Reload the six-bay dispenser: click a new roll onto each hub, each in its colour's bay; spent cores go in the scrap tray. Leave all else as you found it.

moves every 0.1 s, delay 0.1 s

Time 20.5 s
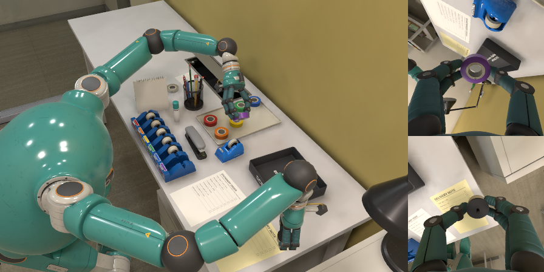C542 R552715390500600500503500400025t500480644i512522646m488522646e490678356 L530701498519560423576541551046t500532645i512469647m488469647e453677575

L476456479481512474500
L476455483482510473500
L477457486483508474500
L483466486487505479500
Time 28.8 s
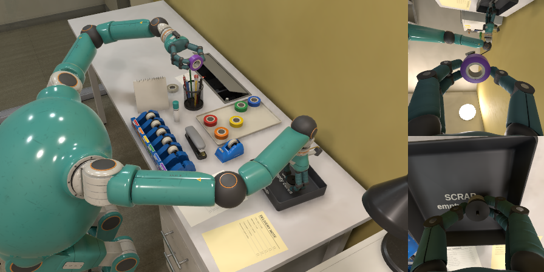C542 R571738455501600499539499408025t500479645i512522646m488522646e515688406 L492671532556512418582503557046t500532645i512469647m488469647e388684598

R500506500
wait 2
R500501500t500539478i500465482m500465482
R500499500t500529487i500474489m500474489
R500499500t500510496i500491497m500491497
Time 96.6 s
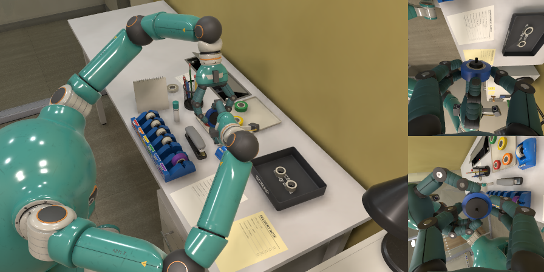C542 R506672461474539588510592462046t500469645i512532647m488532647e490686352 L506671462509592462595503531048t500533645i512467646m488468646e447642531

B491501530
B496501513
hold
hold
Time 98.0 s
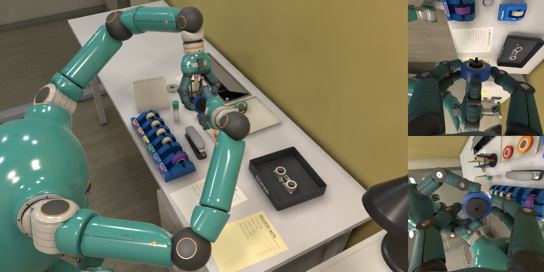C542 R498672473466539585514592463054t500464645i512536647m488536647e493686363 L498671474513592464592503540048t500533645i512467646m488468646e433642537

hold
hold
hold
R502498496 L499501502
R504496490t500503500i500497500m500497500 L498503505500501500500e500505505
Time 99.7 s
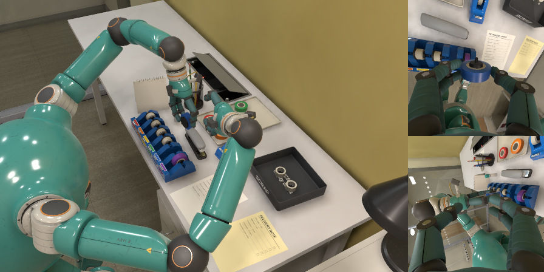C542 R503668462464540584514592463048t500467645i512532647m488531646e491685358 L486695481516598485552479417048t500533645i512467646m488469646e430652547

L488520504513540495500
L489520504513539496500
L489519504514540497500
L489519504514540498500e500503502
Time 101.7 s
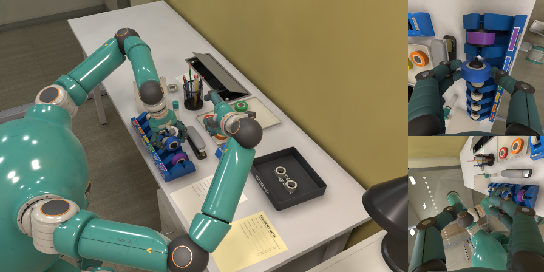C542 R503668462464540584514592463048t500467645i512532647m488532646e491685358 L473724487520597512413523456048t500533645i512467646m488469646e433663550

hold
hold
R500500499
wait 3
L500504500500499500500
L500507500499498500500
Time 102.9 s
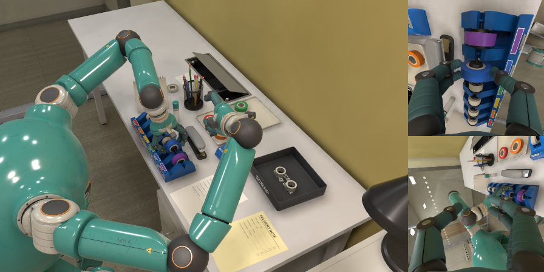C542 R503668461464540584514592463048t500467645i512532647m488532646e491685357 L473729487520597511415524453048t500533645i512467646m488469646e434665550

L500511500500500500500
L500511499t500488498
R501500500 L500508499
Li500515497m500509499
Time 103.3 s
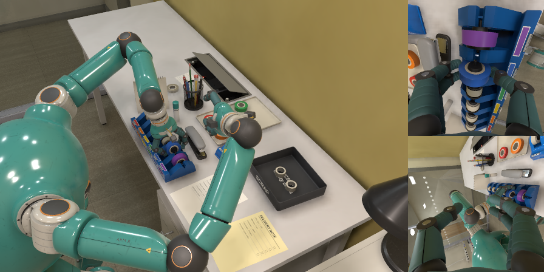C542 R503668461464540584514592463048t500467645i512532647m488532646e491685358 L473732487521597511415524453044t500530645i512467646m488471645e434667551

hold
Lt500489498i500516497
hold
L500502499501500501500
L500502499502500501500
L500501499504499501500
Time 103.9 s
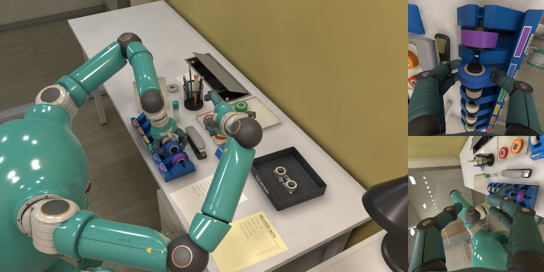C542 R503668461464540584514592463048t500467645i512532647m488532646e491685358 L473733487520597512415523452043t500529645i512467646m488472646e435668551

L500500498506498502500
L500500498508498502500
L500500499508498502500
L501498499508498502500
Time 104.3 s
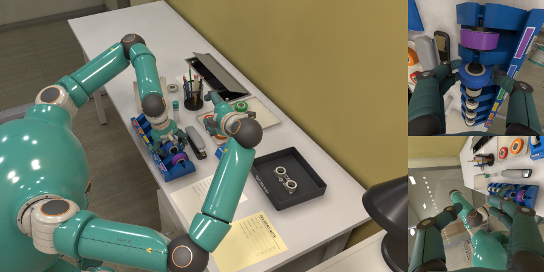C542 R503668461464540584514592463048t500467645i512532647m488532646e491685358 L473733487518596521416526452043t500530646i512468646m488472646e439667546

L500498499507497502500
L500499499505498501500
L500499500503499501500
hold
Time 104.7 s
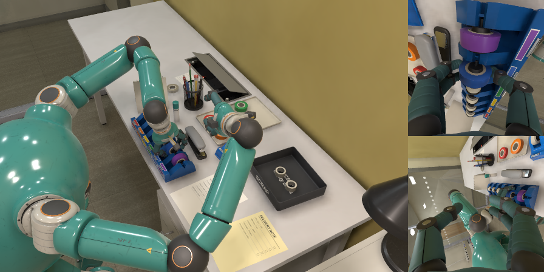C542 R503668461464540584514592463048t500467645i512532647m488532646e491685358 L473732487514594530417528452043t500531646i512468646m488473646e443666541

hold
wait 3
L500501500
hold
L500502500
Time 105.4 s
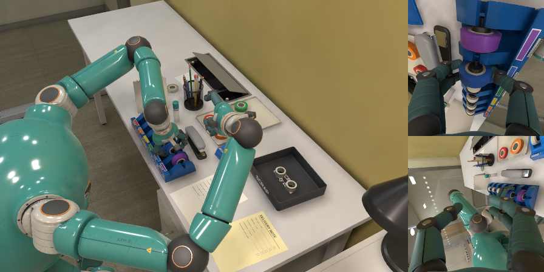C542 R503668461464540584514592463048t500467645i512532647m488532646e491685358 L473732487514594532417528452043t500531646i512468646m488473646e444665540

L501503500500500499500
L501504500
L500503501
L500502501499500500500
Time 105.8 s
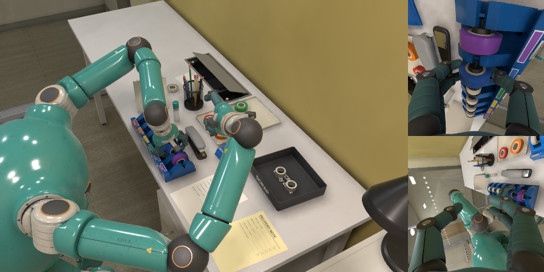C542 R503668461464540584514592463048t500467645i512532647m488532646e491685358 L473734487515594532417529452043t500531646i512468646m488473646e444666540

hold
L500501500
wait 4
Lt500494499i500507499m500503500
Lt500501500i500501500m500501500
Lt500501500i500499500m500498500
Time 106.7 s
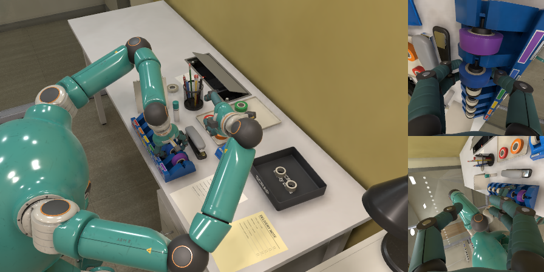C542 R503668461464540584514592463048t500467645i512532647m488532646e491685358 L473734487515594531417529452044t500531646i512468647m488472646e444667541

Lt500502500i500497500m500497500
Lt500503500i500496500m500496500
Lt500507500i500494500m500492501
Lt500506500m500491501
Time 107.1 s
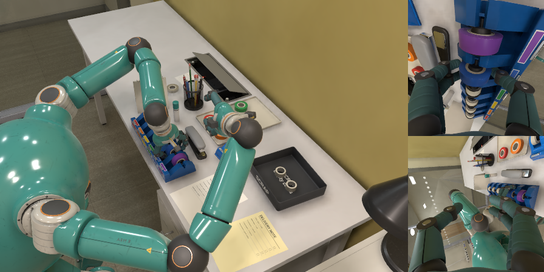C542 R503668461464540584514592463048t500467645i512532647m488532646e491685358 L473734487515594531417529452050t500534646i512465647m488469646e444667541

Lt500503500i500498500m500494501
Li500501500m500498500
Lt500502500i500501500
hold
Lt500502499
L500500500
hold
Lt500502500
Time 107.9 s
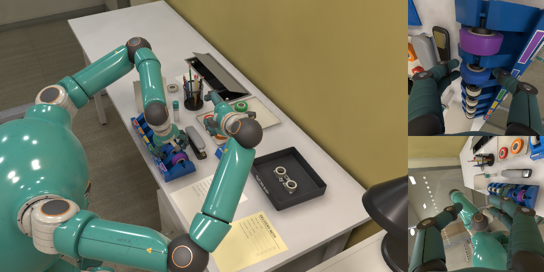C542 R503668461464540584514592463048t500467645i512532647m488532646e491685358 L473734487515594531417529452059t500538645i512462647m488463647e444667541

L500499500
L500495500
L500489498e498491499
L498482500t500500501e495487500
L495473504499501499500t500499500e489486506
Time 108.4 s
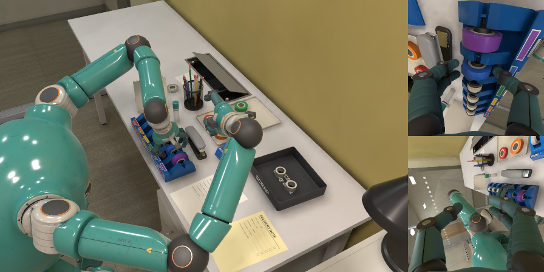C542 R503668461464540584514592463048t500467645i512532647m488532646e491685358 L473731487515594531417529452060t500540645i512462647m488463647e443665541

L490473509497503497500t500495500i500505500m500505500e480486516
L485481515495505494500
L483492518493506493500t500495500i500505500m500505500
L483502518493506493500t500499500i500501500m500501500
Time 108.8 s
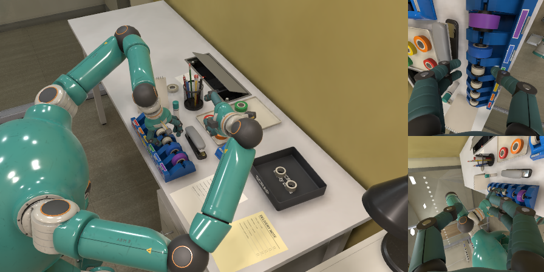C542 R503668461464540584514592463048t500467645i512532647m488532646e491685358 L468721492522594524417531454052t500536645i512466647m488466647e434660548

L487506514495505494500t500495499i500504499m500504499
L493506510t500498500i500502500m500502500
L498504505499501499500t500496500i500503500m500503500
L500502502t500500501i500500501m500500501
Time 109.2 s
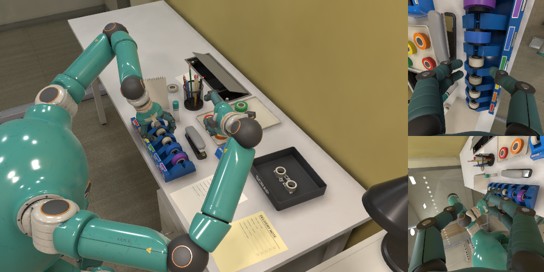C542 R503668461464540584514592463048t500467645i512532647m488532646e491685358 L464723497530594517416534457046t500532645i512469646m488469646e422662558

hold
Lt500501500m500499500
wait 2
L501505501
L503511502i500501499
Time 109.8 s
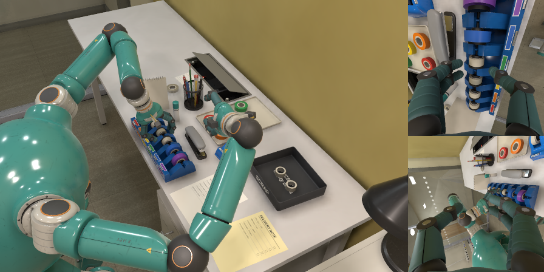C542 R503668461464540584514592463048t500467645i512532647m488532646e491685358 L464723497530594516416534458046t500532645i512468647m488469647e421662559

L505517503499499501500
L506519503
L505516503
L503510502t500496500i500504500m500504500
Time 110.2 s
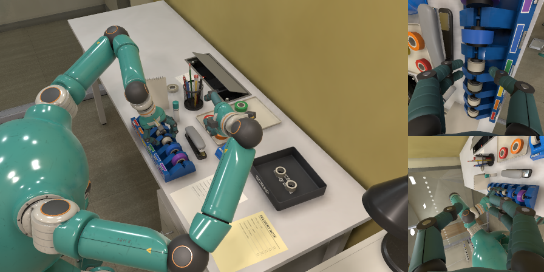C542 R503668461464540584514592463048t500467645i512532647m488532646e491685358 L466730499529594516416533456046t500532645i512469646m488469647e422666559

L501505501t500488500i500511500m500512500
L501502500i500511500m500512500
L500501500t500488500i500511500m500512500
Lt500497499i500501500m500503499
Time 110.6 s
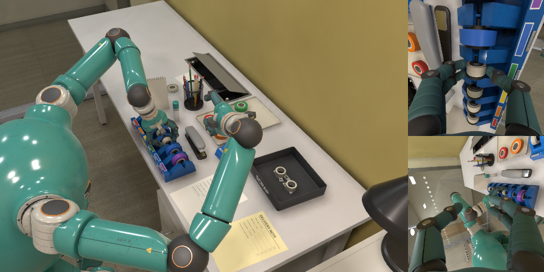C542 R503668461464540584514592463048t500467645i512532647m488532646e491685358 L466733499529594516416533456033t500525646i512476647m488475647e423668560

Lt500490496i500506498m500508497
Lt500484493i500511495m500513494
Lt500483493i500513495m500515495
Lt500482494i500514496m500516495
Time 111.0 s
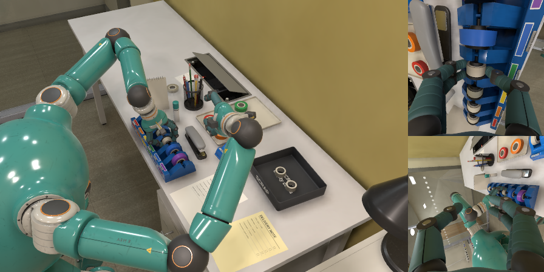C542 R503668461464540584514592463048t500467645i512532647m488532646e491685358 L466733499529594516416533456031t500524645i512477646m488475647e423668560

hold
hold
L500497500t500483494
L500493500
L501483500e496489499
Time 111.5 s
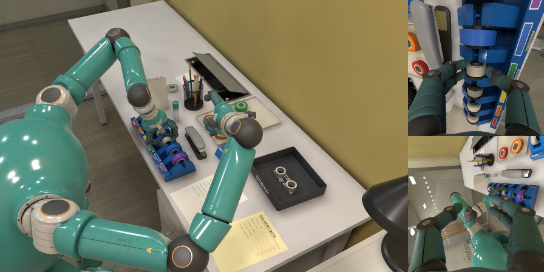C542 R503668461464540584514592463048t500467645i512532647m488532646e491685358 L466732499529594516416533457031t500524645i512477646m488475647e423668560

L502474499499497500500
L504471497495489499500
L508472495490481498500
L511476493486473498500
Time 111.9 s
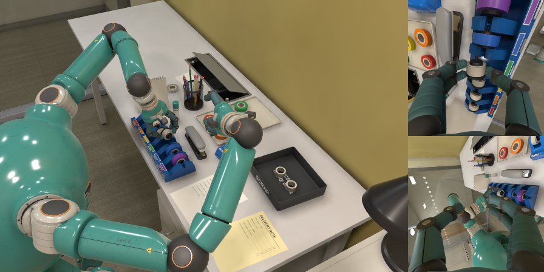C542 R503668461464540584514592463048t500467645i512532647m488532646e491685358 L468721498528595514422531446031t500524645i512477646m488475647e421663559

L514480491484466499500e502492496
L515481489483464499500
L515481489483463500500
L514480490483462501500
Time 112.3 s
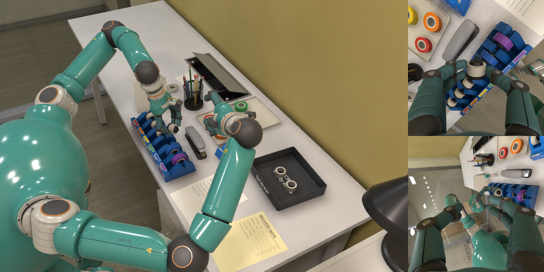C542 R503668461464540584514592463048t500467645i512532647m488532646e491685358 L474712494525597504460514409031t500524645i512477646m488475647e422660557

L514480490483463502500
L514480490484463503500e504492494
L514479491484462504500e504491493
L514478490484462505500e505493493
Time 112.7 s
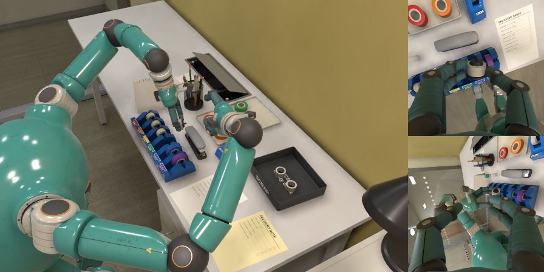C542 R503668461464540584514592463048t500467645i512532647m488532646e491685358 L480703489522597493516489402031t500524645i512477646m488475647e424657555

L514479490485463506500e506493492
L514479490485463507500e506491491
L513478490485463508500e506492491
L513477491485463510500e506491490
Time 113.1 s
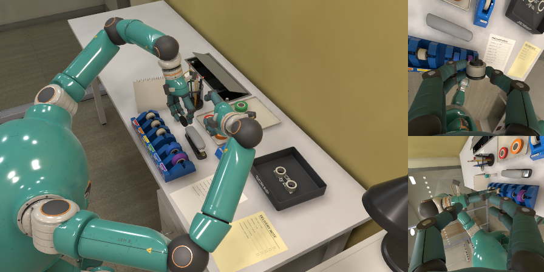C542 R503668461464540584514592463048t500467645i512532647m488532646e491685358 L486693484520596482567473431031t500524645i512477646m488475647e426654552

L513478491486463511500
L514477490487464511500
L513477490487464513500
L513476491486464514500
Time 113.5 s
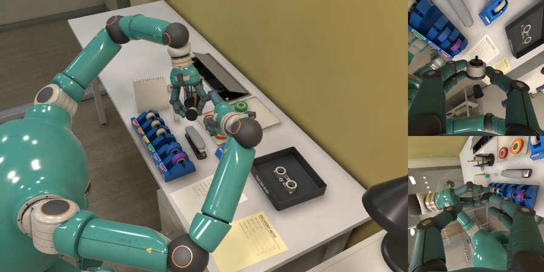C542 R503668461464540584514592463048t500467645i512532647m488532646e491685358 L492683480517595472596478484031t500524645i512477646m488475647e429650547

L513477490487466514500
L513478487490472512500
L512482486493480509500
L508487487496488505500
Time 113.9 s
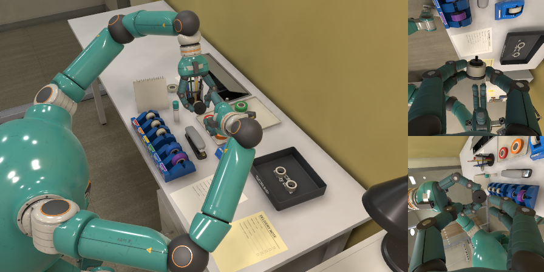C542 R503668461464540584514592463048t500467645i512532647m488532646e491685358 L497673475514592463595499531031t500524645i512477646m488475647e433647541

L505493490e503492489
L502497495e501495494
hold
hold
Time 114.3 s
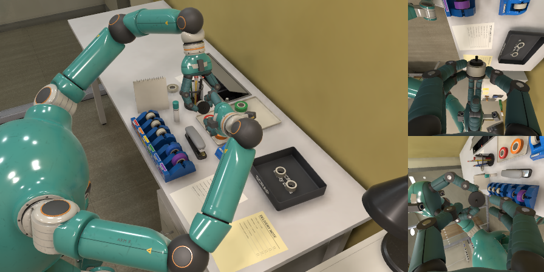C542 R503668461464540584514592463048t500467645i512532647m488532646e491685358 L499670471514591462592502538031t500524645i512477646m488475647e435644536

hold
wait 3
R497502505
R494505510
R492508515499501500500
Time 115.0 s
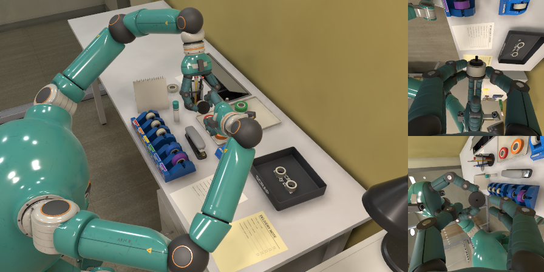C542 R502668462464540584514592463048t500467645i512532647m488532646e491685358 L499670471514591462593502538031t500524645i512477646m488475647e435644536

R492509517t500504500i500495499m500496500
R493508515t500511500i500488499m500488500
R495505511t500511500i500488500
R498503506t500511500i500489500m500488500
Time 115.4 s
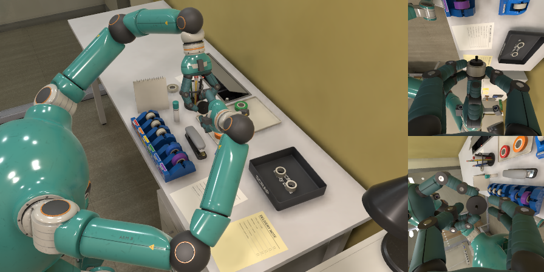C542 R499671469465540584513591462040t500471645i512528646m488528646e492686361 L499670471514591462593502538031t500524645i512477646m488475647e435644536

Rt500507498i500496499m500495499
Rt500524489i500482493m500482493 L501500499
Rt500539477i500470485m500470485
Rt500542472i500466482m500466482
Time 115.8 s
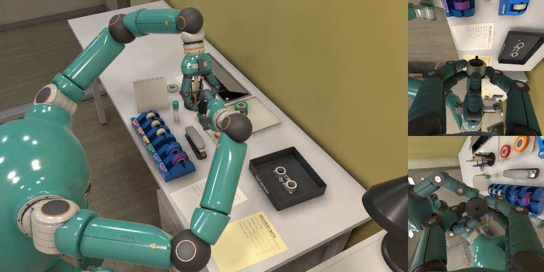C542 R499672470465541584514591462028t500477645i512522646m488522647e492687362 L499670471514591462593502538031t500524645i512477646m488475647e435644536

Rt500542473i500464482m500464482
hold
hold
B502498499
B507492496
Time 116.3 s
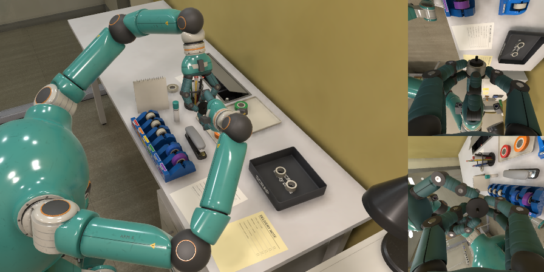C542 R499672470465541584514591462025t500479644i512522646m488521646e492686362 L499671471514591462593502538031t500524645i512477646m488475647e435644536

B515485492
R502501498 B522478489
B527472487
B529469485
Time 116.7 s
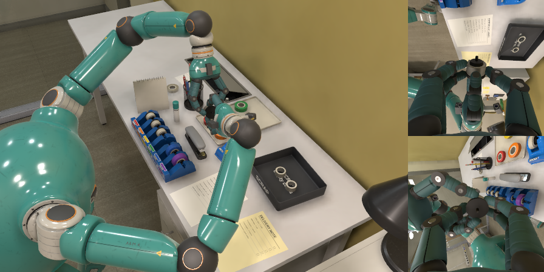C542 R506672464467541585513591461025t500479644i512522646m488521646e498686355 L507670464513591462593502536031t500524645i512477646m488475647e444644531

B529468485
B527471486
B523476488
B518482491
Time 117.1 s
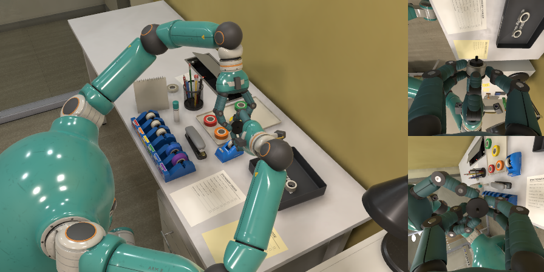C542 R524672447470540587511591461025t500479644i512522646m488521646e510686340 L524671448511592461595502532031t500524645i512477646m488475647e464644517

B510489495
hold
hold
hold
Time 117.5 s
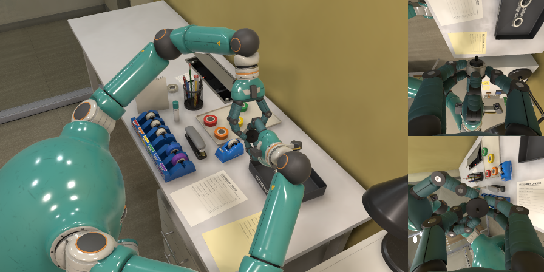C542 R531672440472540587510591461025t500479644i512522646m488521646e515686333 L531671441510592461595502530031t500524645i512477646m488475647e473644512

Li500514495
hold
hold
hold
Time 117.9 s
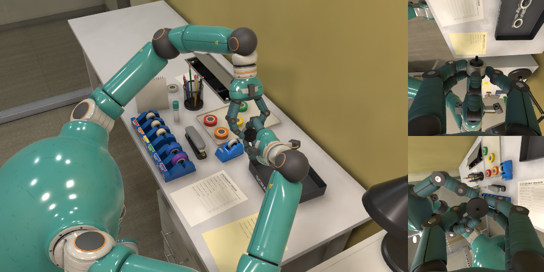C542 R530672441472541587510591461025t500479644i512522646m488521646e515686334 L531671442510591461595502530030t500524645i512477646m488475647e472644512

L500500500t500485495i500512496m500513496
Lt500494498i500505499m500506499
Lt500501500i500499500m500499500
Lt500502500i500498500m500498500
Lt500503500i500497500m500497500
Lt500504500i500496500m500496500
Lt500507500i500493500m500493500
